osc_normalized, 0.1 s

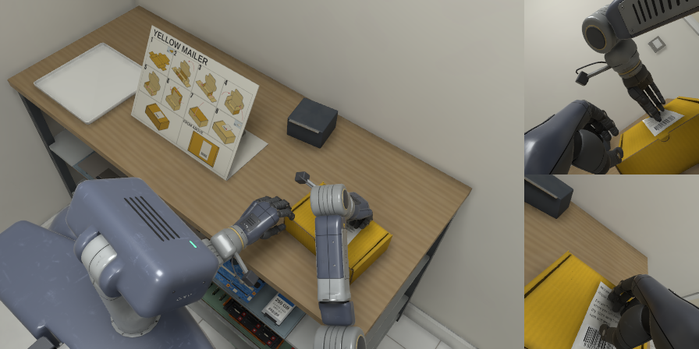R 587 -27 960, -5 2 -100, 99 -12 -5, 35, tips 15 27 124, 21 85 127, 4 70 127, -13 67 122, -27 68 109. L 477 74 999, 71 -13 -69, -68 9 -72, 17, tips 15 -31 124, 21 -63 125, 4 -63 125, -12 -64 122, -28 -65 109. Base. Camera -76 -316 2011, 48 40 -78, 64 -77 0

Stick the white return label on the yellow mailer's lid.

[-0.063, 0.003, 0.000, 0.002, 0.029, 0.010, 0.63, 0.000, 0.000, 0.000, 0.001, -0.025, -0.008, 0.000, -0.007, -0.006, 0.000, 0.000, 0.000, 0.000, 0.000, 0.000, 0.049, 0.123, 0.020, 0.037, 0.091, -0.015, 0.64, 0.000, 0.000, 0.000, 0.000, 0.000, 0.000, 0.000, 0.000, 0.000, 0.000, 0.000, 0.000, 0.000, 0.000, 0.000, 0.000, 0.000, 0.000]
